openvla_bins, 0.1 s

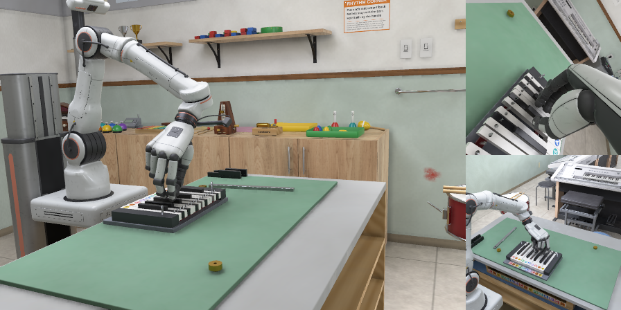R -169 102 1258, -13 97 22, -35 16 -92, 19, tips 21 47 177, 33 86 178, 9 87 178, -14 58 90, -31 56 82. Base. Camera 387, -4 -98 -17

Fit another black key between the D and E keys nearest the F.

127 125 127 128 128 128 35 128 128 128 128 128 128 128 128 128 128 128 128 128 128 129 128 128 128
